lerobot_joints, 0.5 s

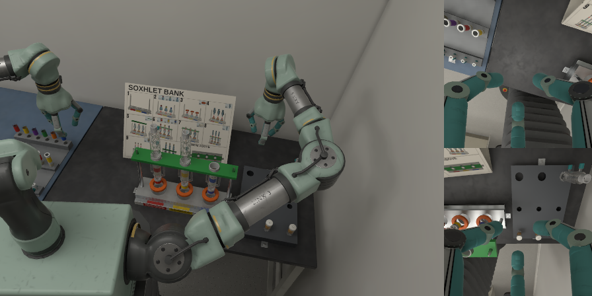R joints 128 63 -116 85 -118 125 -74, 469 -467 314, 0 0 -100, -65 -76 0, 46, tips 0 -31 146, 27 15 146, -27 15 146. L joints 111 34 -100 98 -107 109 -22, 497 158 269, 0 0 -100, 64 -77 0, 44, tips 0 30 147, 26 -15 147, -26 -15 147. Torso joints 342. Base. Camera -226 -254 1008, 67 -9 -74, -2 -99 10
{"right_j1.pos": 128.4, "right_j2.pos": 62.9, "right_j3.pos": -115.9, "right_j4.pos": 84.6, "right_j5.pos": -117.8, "right_j6.pos": 124.7, "right_j7.pos": -74.0, "right_grip.pos": 32, "right_thumb_x.pos": 0.0, "right_thumb_y.pos": -30.6, "right_thumb_z.pos": 146.1, "right_index_x.pos": 26.8, "right_index_y.pos": 15.0, "right_index_z.pos": 146.3, "right_middle_x.pos": -26.9, "right_middle_y.pos": 15.2, "right_middle_z.pos": 146.5, "left_j1.pos": 111.5, "left_j2.pos": 33.8, "left_j3.pos": -99.7, "left_j4.pos": 98.4, "left_j5.pos": -107.2, "left_j6.pos": 108.8, "left_j7.pos": -22.0, "left_grip.pos": 31, "left_thumb_x.pos": 0.0, "left_thumb_y.pos": 29.9, "left_thumb_z.pos": 146.6, "left_index_x.pos": 26.1, "left_index_y.pos": -14.7, "left_index_z.pos": 146.6, "left_middle_x.pos": -25.7, "left_middle_y.pos": -14.7, "left_middle_z.pos": 146.6, "t1.pos": 342.4, "forward.pos": 0.0, "left.pos": 0.0, "turn_left.pos": 0.0}

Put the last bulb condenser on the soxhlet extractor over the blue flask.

{"right_j1.pos": 116.5, "right_j2.pos": 64.0, "right_j3.pos": -117.3, "right_j4.pos": 62.7, "right_j5.pos": -115.4, "right_j6.pos": 112.4, "right_j7.pos": -90.2, "right_grip.pos": 32, "right_thumb_x.pos": 0.0, "right_thumb_y.pos": -30.1, "right_thumb_z.pos": 146.0, "right_index_x.pos": 26.9, "right_index_y.pos": 15.2, "right_index_z.pos": 146.2, "right_middle_x.pos": -27.3, "right_middle_y.pos": 15.3, "right_middle_z.pos": 146.4, "left_j1.pos": 111.5, "left_j2.pos": 33.8, "left_j3.pos": -99.8, "left_j4.pos": 98.4, "left_j5.pos": -107.2, "left_j6.pos": 108.8, "left_j7.pos": -22.0, "left_grip.pos": 31, "left_thumb_x.pos": 0.0, "left_thumb_y.pos": 30.0, "left_thumb_z.pos": 146.6, "left_index_x.pos": 25.9, "left_index_y.pos": -14.8, "left_index_z.pos": 146.7, "left_middle_x.pos": -25.9, "left_middle_y.pos": -15.0, "left_middle_z.pos": 146.8, "t1.pos": 342.5, "forward.pos": -0.1, "left.pos": 0.1, "turn_left.pos": 0.0}
